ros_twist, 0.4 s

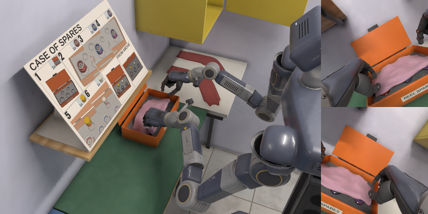R 572 -294 118, 40 20 -89, 91 -2 41, 12, tips 15 28 124, 15 66 125, 6 43 74, -10 40 66, -21 39 59. L 567 -93 100, 38 -21 -90, -92 3 -39, 12, tips 15 -28 124, 15 -66 125, 7 -44 74, -10 -40 66, -21 -39 59. Base. Camera 152 847 1132, 27 -69 -68, -93 -38 1

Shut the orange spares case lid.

right_twist: {linear: {x: 0.127, y: 0.042, z: 0.180}, angular: {x: -0.16, y: -0.10, z: -0.08}}
right_gripper: {position: 0.012}
right_thumb: {thumb_x: 0.000, thumb_y: 0.000, thumb_z: 0.000}
right_index: {index_x: 0.000, index_y: 0.000, index_z: 0.000}
right_middle: {middle_x: 0.000, middle_y: 0.000, middle_z: 0.000}
right_ring: {ring_x: 0.000, ring_y: 0.000, ring_z: 0.000}
right_little: {little_x: 0.000, little_y: 0.000, little_z: 0.000}
left_twist: {linear: {x: -0.063, y: 0.186, z: 0.038}, angular: {x: 0.25, y: 0.35, z: -0.17}}
left_gripper: {position: 0.011}
left_thumb: {thumb_x: 0.000, thumb_y: 0.000, thumb_z: 0.000}
left_index: {index_x: 0.000, index_y: 0.000, index_z: 0.000}
left_middle: {middle_x: 0.000, middle_y: 0.000, middle_z: 0.000}
left_ring: {ring_x: 0.000, ring_y: 0.000, ring_z: 0.000}
left_little: {little_x: 0.000, little_y: 0.000, little_z: 0.000}
cmd_vel: {linear: {x: 0.000, y: 0.000}, angular: {z: 0.000}}
